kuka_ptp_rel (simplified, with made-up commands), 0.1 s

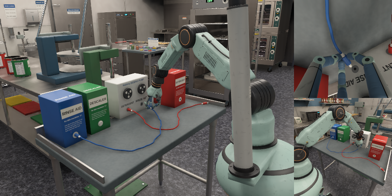R joints 17 44 81 16 30 -55, 631 -169 44, 33 1 -94, 85 44 30, 10, tips 0 -11 144, 15 11 146, -9 1 142. Torso joints 279. Base. Camera -312 860 576, 65 -69 -32, -73 -68 -3

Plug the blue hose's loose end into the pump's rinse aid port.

PTP_REL {A1 0.00, A2 0.46, A3 -0.94, A4 -0.22, A5 0.46, A6 0.26}
GRIP(0.0)
